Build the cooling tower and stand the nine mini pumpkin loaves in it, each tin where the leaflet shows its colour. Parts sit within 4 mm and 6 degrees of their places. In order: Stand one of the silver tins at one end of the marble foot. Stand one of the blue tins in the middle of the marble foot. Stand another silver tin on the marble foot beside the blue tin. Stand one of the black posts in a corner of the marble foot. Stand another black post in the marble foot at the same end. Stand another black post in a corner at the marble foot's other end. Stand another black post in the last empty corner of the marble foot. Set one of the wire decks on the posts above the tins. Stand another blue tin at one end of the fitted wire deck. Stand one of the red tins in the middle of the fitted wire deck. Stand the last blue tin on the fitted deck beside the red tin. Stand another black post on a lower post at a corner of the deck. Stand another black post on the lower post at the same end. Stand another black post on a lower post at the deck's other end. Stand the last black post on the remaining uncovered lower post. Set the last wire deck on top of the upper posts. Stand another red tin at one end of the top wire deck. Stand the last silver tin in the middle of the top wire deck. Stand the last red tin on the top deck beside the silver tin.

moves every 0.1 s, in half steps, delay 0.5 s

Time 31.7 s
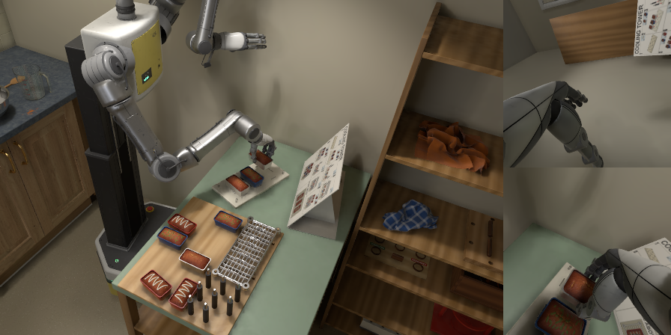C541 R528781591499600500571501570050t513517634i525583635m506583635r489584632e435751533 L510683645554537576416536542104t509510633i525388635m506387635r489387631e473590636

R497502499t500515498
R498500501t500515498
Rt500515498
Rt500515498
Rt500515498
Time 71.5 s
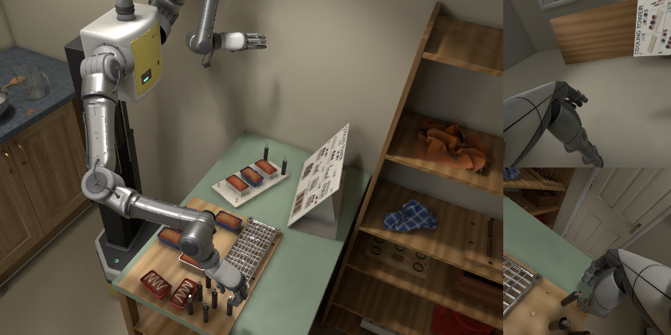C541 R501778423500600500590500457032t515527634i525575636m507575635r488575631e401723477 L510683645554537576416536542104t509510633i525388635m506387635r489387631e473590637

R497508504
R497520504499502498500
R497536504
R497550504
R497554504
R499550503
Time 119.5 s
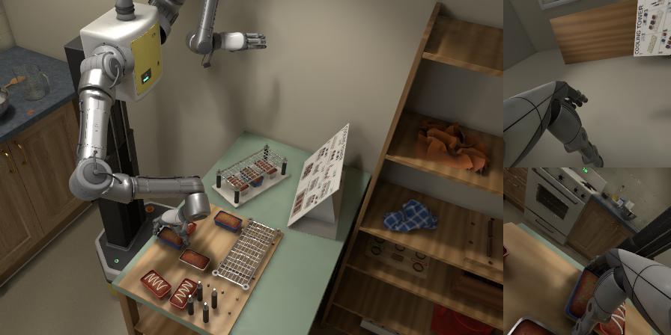C541 R445801492500600500410500544104t508487632i525615634m507615634r489616630e396709469 L510683645554537576416536542104t509510633i525388635m506387635r489387631e473590637

Rt500507502i500495502m500497501r500499500
Rt500509502i500493501m500495500r500493500
Rt500508502
Rt500507502
Rt500507502i500497501r501500500
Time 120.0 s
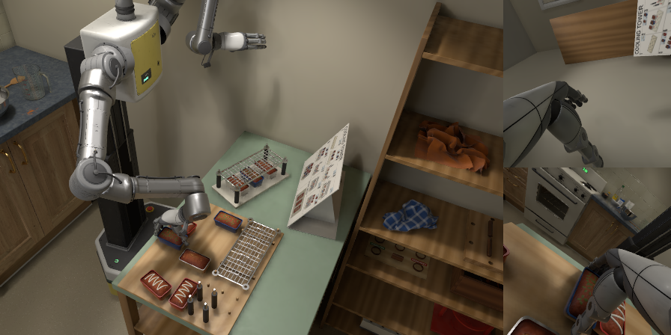C541 R445801492500600500410500544104t509490633i525611635m507611635r489610632e396709469 L510683645554537576416536542104t509510633i525388635m506387635r489387631e473590637

Rt500508502
hold
Rt500508502r499499500
Rt500507502i499496501
R494498494t500507502
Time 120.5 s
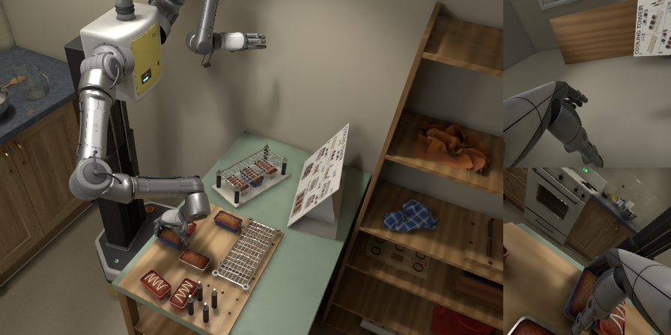C541 R446801492500600500410500544101t509491633i525608636m507607635r489607631e396709469 L510683645554537576416536542104t509510633i525388635m506387635r489387631e473590637

R490498485t500508502r500499500
R487498480t500508502r501499500
R489498483t500508502
R492498490t500507502
Rt499507502
R499498503t499508502
Rt499508502
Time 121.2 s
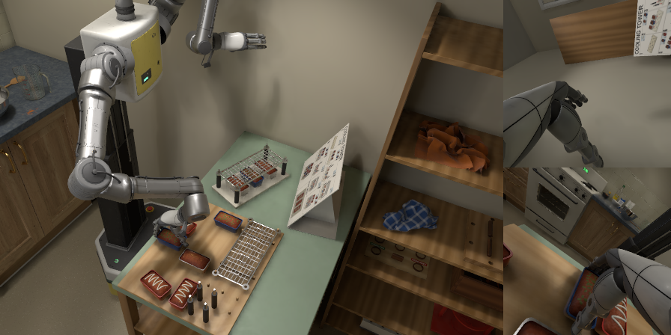C541 R444801489500600500410500544101t509491633i525609636m507607635r488607631e395708469 L510683645554537576416536542104t509510633i525388635m506387635r489387631e473590637

Rt500506501i500497500m500499500
Rt500502500i500499500
Rt500499500i500501500m500501500r500501500
hold
Rt500499500i500501500m500501500r500502500
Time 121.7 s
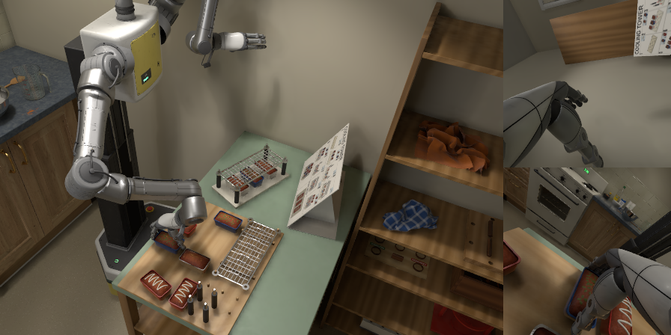C541 R443801487500600500410500544101t509491633i525609636m507607635r489607631e394707468 L510683645554537576416536542104t509510633i525388635m506387635r489387631e473590637

Rt500499499i500501500m500502500
Rt500497498i500503499m500504500r500503500
Rt499495498i500503499m500504500r500504500
Rt500497498i500504498m500506498r500506499
Rt500499499r500506498
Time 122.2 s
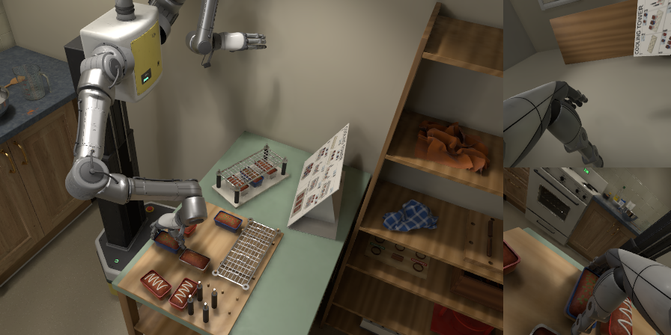C541 R443801487500600500410500544104t509490633i525610635m507608635r489608631e394707468 L510683644554537576416536542104t509510633i525388635m506387635r489387631e473590637

R498496501t500501500
R498486501r500501499
R499472503
R497450504
R497436504499504498500t500501501i500499501m500499501r500499501
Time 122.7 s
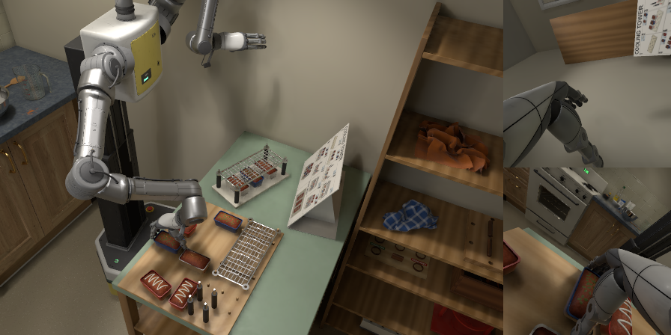C541 R443801487500600500410500544104t508486631i525615633m507615634r489616630e394707468 L510683645554537576416536542104t509510633i525388635m506387635r489387631e473590637

R499446503499516498500t500504502i500495502m500495502r500496502
R500468504500532500500t501507502i500492502m500492501r500492502
R498486505501544502500t501510502i500490501m500490501r500490501
R497496504501550502500t501509501i500491500m500489500r500490500
R497502504500552500500t501504500i500491500m500489500r500490500
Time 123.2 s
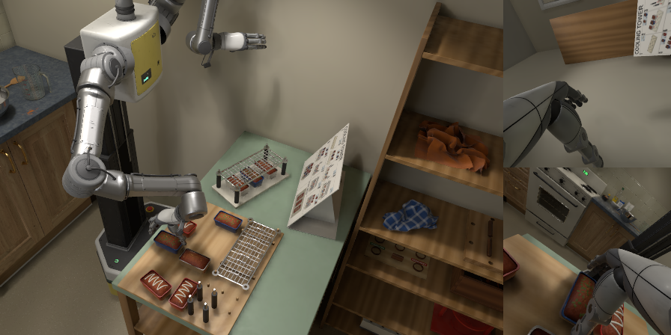C541 R443791487501600500411501545104t508487631i525616633m507616634r489616629e392701466 L510683645554537576416535542104t509510633i525388635m506387635r489387631e473590637

R498502505500554500500t500503500i500491500m500489500r500490500e477486496
R498500505502554499500t501505500m500495500r500494500
R496502505501554497500t501508500i500494500m500495500r500495500
R496502505499554498500t501506500r500496500
R498502505500552500500t500504500i500496500
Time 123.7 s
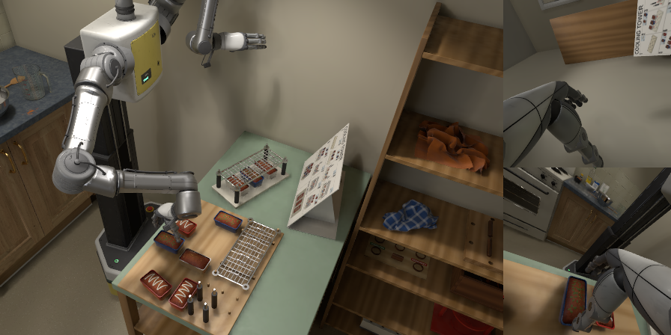C541 R443788488500600499431500573089t510498634i525602635m507602635r489604631e388698465 L510683644554537576416535542104t509510633i525388635m506387635r489387631e473590637

R498502505500552500500t500501500i500499500r500499500
R498502505499552498500t501504500r500499500
R498502505501552497500t500505500i500498500m500499500
R496502505501552497500t500501500i500500501
R497500506499546498500t500501500i500501500
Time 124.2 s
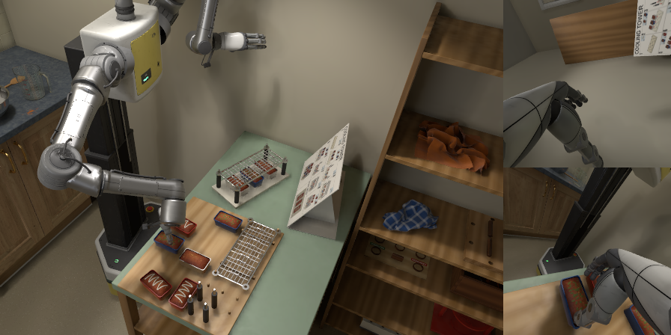C541 R443789489499600499476501597071t511506634i525592635m507593635r489593631e380693464 L510683645554537576416536542104t509510633i525388635m506387635r489387631e474590637

R497500504500538500500i500501500
R498500505502526499500
R497500504499516498500
R499498503499510498500
R497498504500506500500
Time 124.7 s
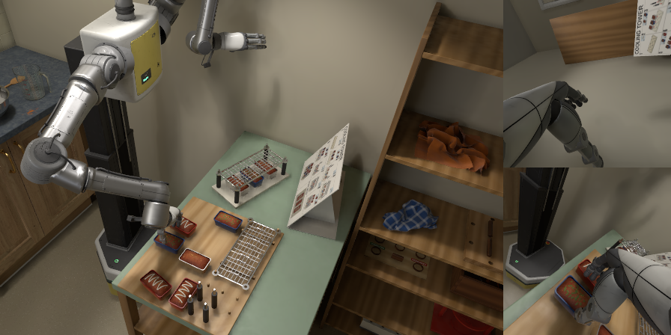C541 R443790489499600499529501596066t512510634i525591636m507592635r489592631e369687464 L510683645554537576416536542104t509510633i525388635m506387635r489387631e474590637

hold
hold
hold
R498510501e509508500
R496522502
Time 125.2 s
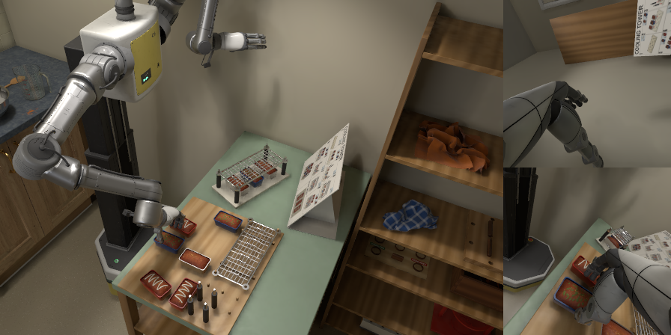C541 R443790490500600500543500590066t512510634i525592635m507592635r489592631e367685464 L510683645554537576416535542104t509510633i525388635m506387635r489387631e474590637

R496536502
R496544502499498498500
R499536503
R499522503
R499508503
hold
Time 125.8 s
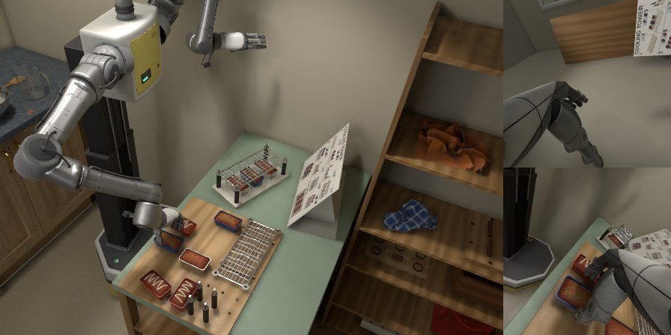C541 R443794490499600500544500590066t512510634i525592635m507592635r489592631e368689465 L510683645554537576416536542104t509510633i525388635m506387635r489387631e474590636

hold
Rt501504500i500497500m500497500r500496500
Rt501507500i500493500m500493500r500493500
Rt502510500i500490500m500490500r500490500
Rt500502500i500499500m499500500r500495500
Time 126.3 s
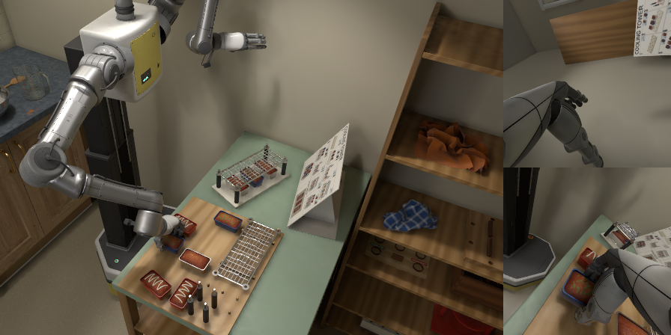C541 R443801490500600500543500590066t512510634i525592635m507591635r489592631e368694466 L510683644554537576416536542104t509510633i525388635m506387635r489387631e474590636

Rt500505500i500499500m500501500r500496500
Rt501511499i500496500m500499500r500499500
Rt501515498i499493499m500496499r500498500
Rt501513498
Rt501514498i499491499m500495499
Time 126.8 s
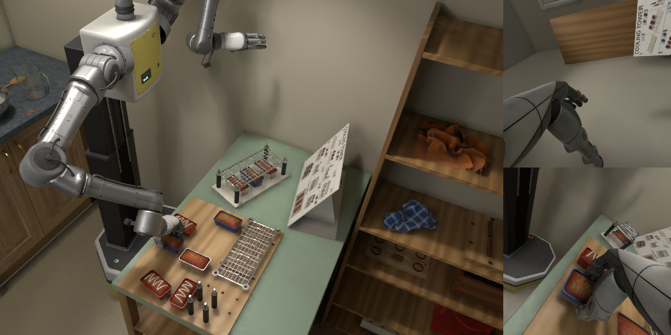C541 R443801490500600500543500590052t513516634i525584636m507584635r489584631e368694466 L510683645554537576416536542104t509510633i525388635m506387635r489387631e474590636

Rt501514498r500497499
Rt501514498
Rt501514498
Rt501515498i500492499
R499490503t500515498
R499478503t500515498
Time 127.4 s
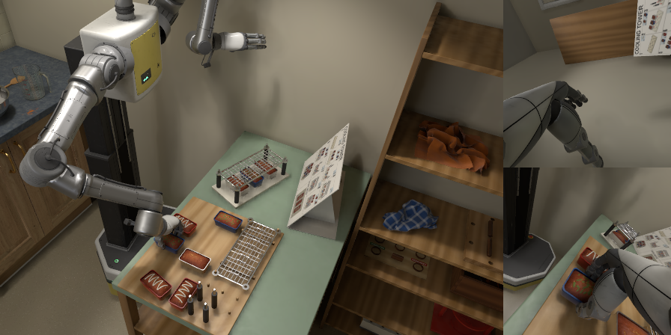C541 R443801489500600500543500590050t513518634i524584635m506584635r489584631e368694466 L510683644554537576416535542104t509510633i525388635m506387635r489387631e474590636

R499458503t500515498
R498434505t500515498
R508424518502502499500t500515498
R525434537502506499500t500515498m500496500
R541452557500508500500t500515498
R555468575500510500500t500515498
R564476583500512500500t500515498
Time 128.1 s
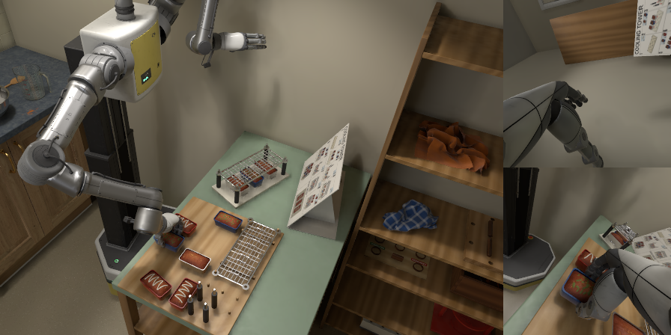C541 R443795490500600499543500590050t513518634i525584636m507584635r489584631e367687464 L510683644554537576416536542104t509510633i525388635m506387635r489387631e474590636

R564478588500512500500t500515498
R563478589502512499500t500515498
R564478591501512497500t500515498r500498500
R563478589501512497500t500515498
R565478590502512499500t500515498
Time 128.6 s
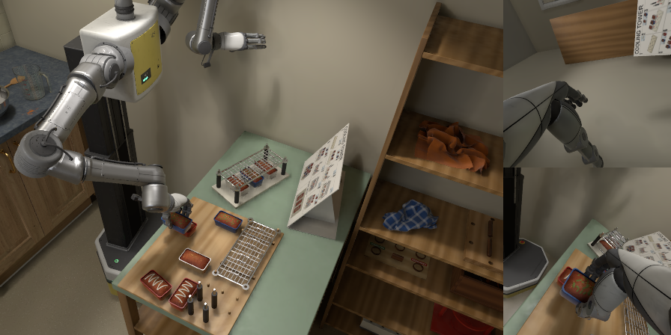C541 R453781503500600500549500587050t513518634i525584636m507584635r489584631e372686463 L510683645554537576416536542104t509510633i525388635m506387635r489387631e474590637

R565478590500512500500t500515498
R564478588499512498500t500515498r500497500
R564478588501512497500t500515497
R565478590501512497500t500515497
R564478588500512500500t500515498
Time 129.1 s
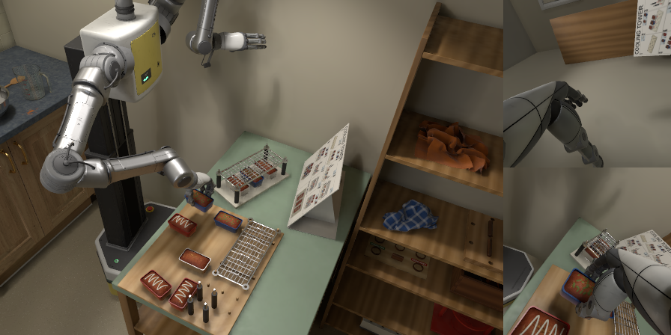C541 R471776526500600500558500581050t513518634i525584636m507584635r489584631e385705467 L510683645554537576416536542104t509510633i525388635m506387635r489387631e474590636

R563476586500512500500t500515498
R556480581499510498500t500515498
R548488570499508498500t500515498
R534498550501506497500t500515498
R518512529501504497500t500515498
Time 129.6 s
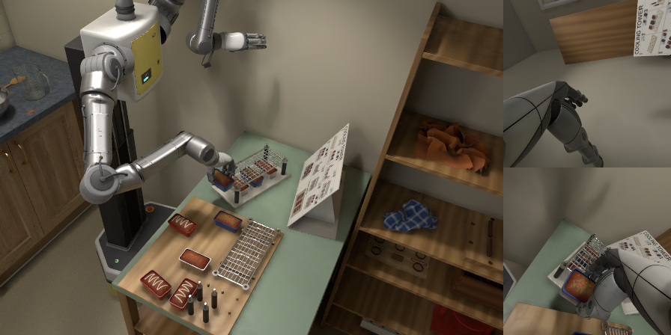C541 R488772547500600500566500575050t513518634i525584636m507584635r489584631e401721476 L510683645554537576416535542104t509510633i525388635m506387635r489387631e474590636

R505518513t500515498
R500514504t500515498
R499506503t500515498
Rt500515498
Rt500515497
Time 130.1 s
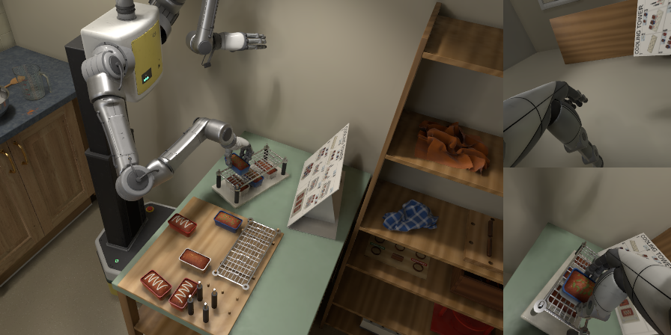C541 R502768566500600500573501569050t513518634i525584636m507584635r489584632e421731490 L510683645554537576416535542104t509510633i525388635m506387635r489387631e473590636

Rt500515497
Rt500515498
R496502502t500515498
R496510502t500515498
R498518501t500515498
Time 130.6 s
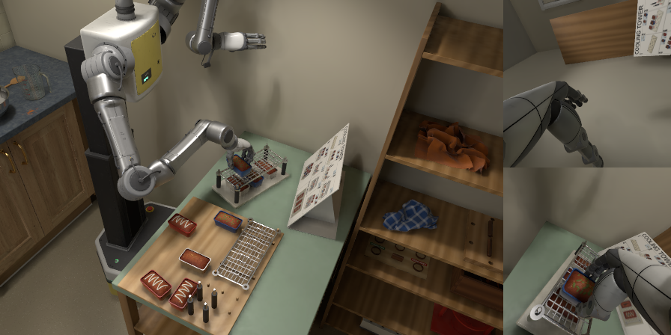C541 R503772568500600500573500568050t513518634i525584636m507584635r489584632e421734492 L510683644554537576416536542104t509510633i525388635m506387635r489387631e473590636

R498526501500498500500t500515498
R498526501t500515498
R498518501t500515498m500496499
R497510504t500507499i500496499m500498499r500498500
R497502504t500500499i500499500m500500501r500499500
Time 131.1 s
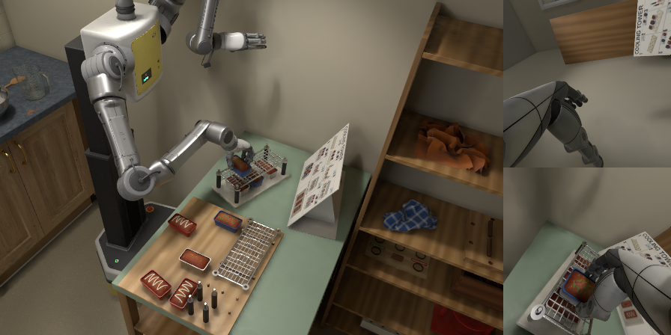C541 R503774567500600500573500568050t513518634i525584636m507584635r489584632e420735493 L510683645554537576416536542104t509510633i525388635m506387635r489387631e473590636

Rt500499500i500501500m500501500r500501500
Ri500501500m500501500
Rt500500501i500501500m500501499r500502500
Ri500502500m500502500r500502500
Rt499496500i500505500m500505500r500505500
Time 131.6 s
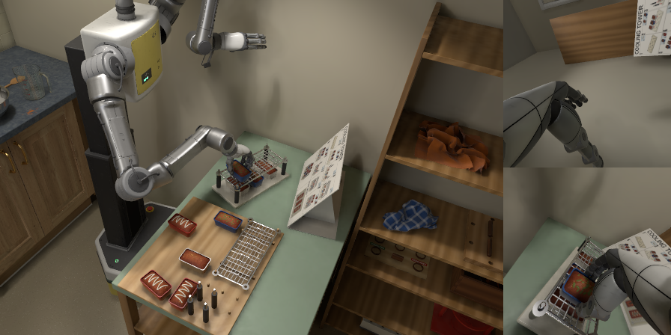C541 R503779567500600500573500569050t513518634i525584635m507584635r489584632e419736494 L510683645554537576416535542104t509510633i525388635m506387635r489387631e473590636

Rt499495499i500505500m500505500r500505500
hold
hold
hold
hold
R499486503
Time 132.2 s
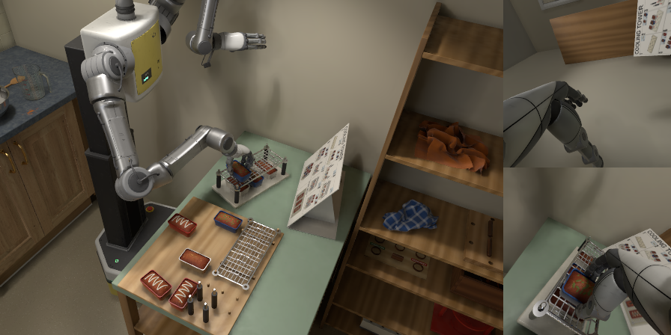C541 R503779567500600500573500569056t513515635i525587636m507587635r489588632e419736494 L510683645554537576416536542104t509510633i525388635m506387635r489387631e473590636

R499472503
R498448501
R496432500i500501500m500501500r500501500
R488432491
R476448477501496502500t500499500
R460482460501494502500
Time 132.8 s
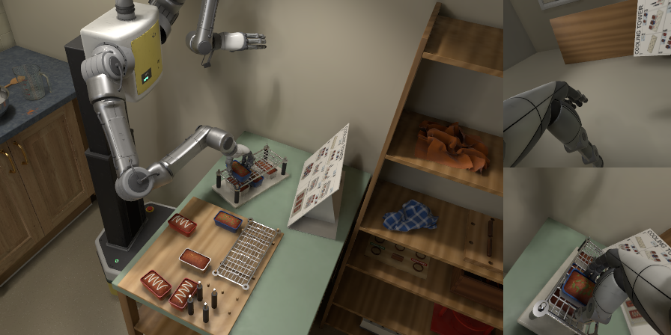C541 R503777567500600500573500569064t512511634i525590635m507591635r489591632e420735493 L510683645554537576416536542104t509510633i525388635m506387635r489387631e473590636

R448512447500494500500
R440530437498492501500
R436536433498490501500
R434538429501490502500
R434538429501492502500
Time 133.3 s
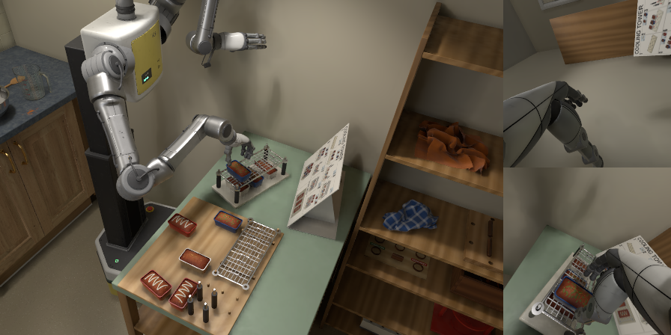C541 R501763564500600500572500570065t512510634i525591635m507592635r489592632e420729487 L510683645554537576416536542104t509510633i525388635m506387635r489387631e473590636

R436536430500492500500
R435536431498490501500
R434538429498490501500
R434538429500492500500
R434536429500492500500
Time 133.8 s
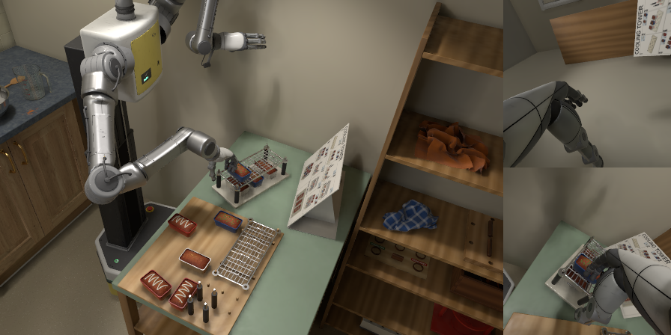C541 R485770547500600500566500575066t512510634i525591635m507592635r489592632e399720475 L510683644554537576416536542104t509510633i525388635m506387635r489387631e473590636

R437534432499492503500
R445530441499492503500
R453526453498494501500
R466518466498496501500
R477510479500496500500
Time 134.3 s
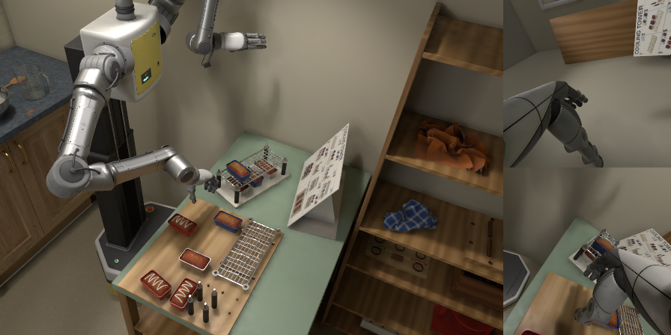C541 R467781527501600500560499580066t512510634i525591635m507592635r489592632e380705467 L510683645554537576416536542104t509510633i525388635m506387635r489387631e474590636

R487504489
R493502495
hold
hold
hold
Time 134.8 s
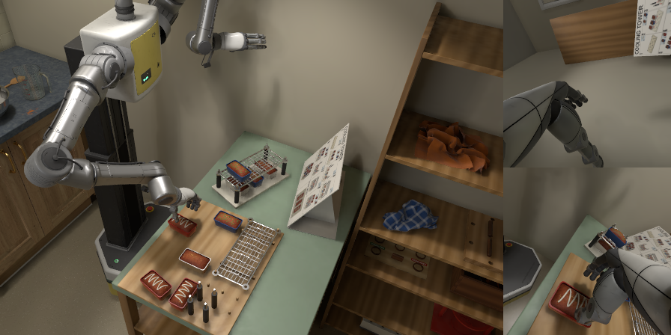C541 R453789511500600500554500584066t512510634i525591635m507592635r489592632e372692464 L510683645554537576416536542104t509510633i525388635m506387635r489387631e474590636

R496510502
R496522502498498501500
R496536502
R496544502
R496536502
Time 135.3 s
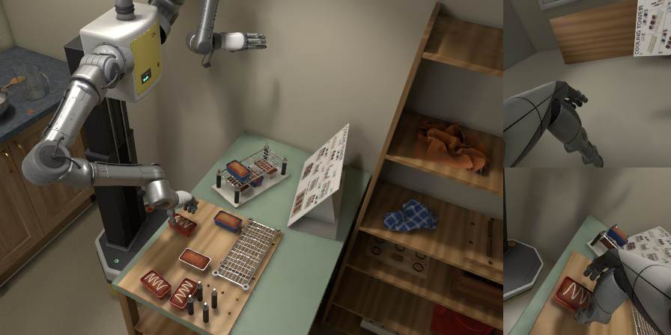C541 R452790510500600500554500584066t512510634i525591635m507592635r489592632e372691464 L510683645554537576416536542104t509510633i525388635m506387635r489387631e474590636

R498522501
R497510504
hold
hold
Rt500503500i500498500m500498500r500498500
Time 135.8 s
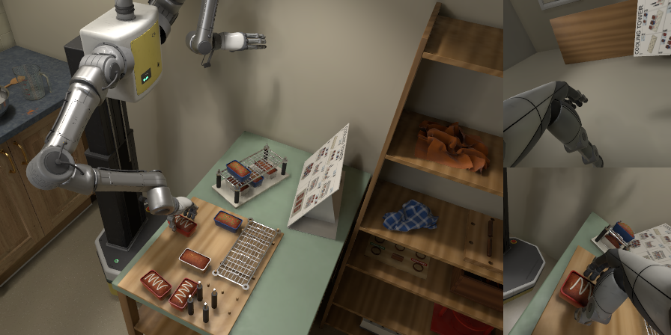C541 R452799509500600500553500585066t512510634i525591635m507592635r489592632e373698466 L510683644554537576416535542104t509510633i525388635m506387635r489387631e474590636

Rt501506500i500495500m500495500r500495500
Rt501509500i500492500m500492500r500492500
Rt501505500i500495500r500495500
Rt501504500i500495500m500495500r500495500
Rt500501500i499499500m499500500r500494500
Rt500507500i499496500m500499500r500498500
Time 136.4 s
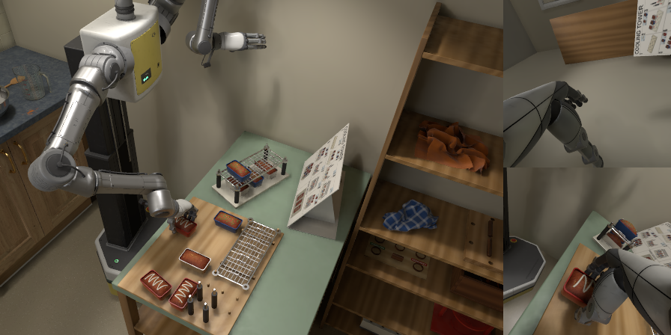C541 R451801510500600500553500585065t512510634i525591635m507591635r489591632e373699466 L510683645554537576416536542104t509510633i525388635m506387635r489387631e474590636

Rt501513498i499494499m500498499r500498499
Rt501515498i500493499m500496499
Rt501516498i500491499m500495499
R499498503t501515498r500498500
Rt501515498
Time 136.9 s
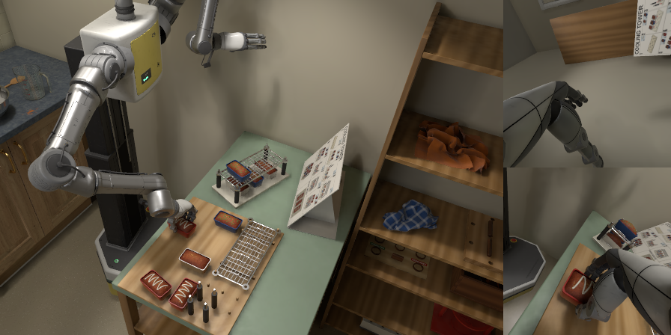C541 R452801510500600500553501585052t513516634i525584636m507584635r489583632e373699466 L510683645554537576416536542104t509510633i525388635m506387635r489387631e474590636

Rt501515498
R499496503t501515498
R499486503t501515498
R499470503t501515498
R498444501t501515498
R500422504t501515498
R509410516500502500500t501515498
